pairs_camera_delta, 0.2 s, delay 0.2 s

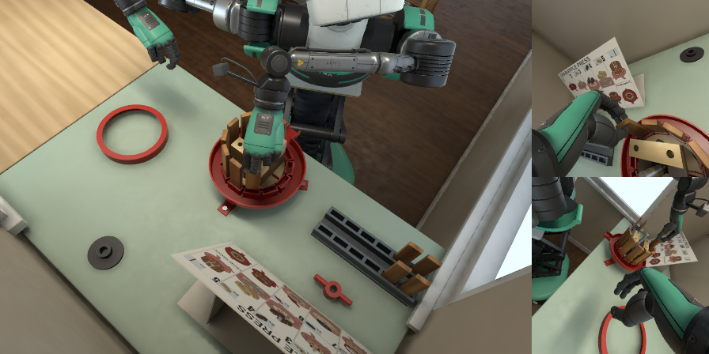R -263 -311 969, -6 50 87, 77 58 -28, 21, tips 15 28 124, 23 64 125, 6 65 126, -10 40 66, -22 39 60. L -26 -33 799, -6 50 87, 17 -85 50, 7, tips 15 -34 124, 23 -57 125, 7 -56 125, -10 -43 56, -22 -42 51. Base. Camera 895, 6 -49 -87

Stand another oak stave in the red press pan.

R: position x=+0 y=+0 z=+0 grip=+1 thumb thumb_x=+0 thumb_y=+0 thumb_z=+0 index index_x=+0 index_y=+0 index_z=+0 ring ring_x=+0 ring_y=+0 ring_z=+0 little little_x=+0 little_y=+0 little_z=+0 | L: position x=+0 y=+3 z=+5 rotation rx=-0.2 ry=-0.1 rz=+0.1 grip=-7 thumb thumb_x=+2 thumb_y=-16 thumb_z=-5 index index_x=-1 index_y=+7 index_z=-3 middle middle_x=-1 middle_y=+8 middle_z=-4 ring ring_x=+0 ring_y=+0 ring_z=+0 little little_x=+1 little_y=+1 little_z=+1 | base forward=+0 left=+0 turn_left=+0.0
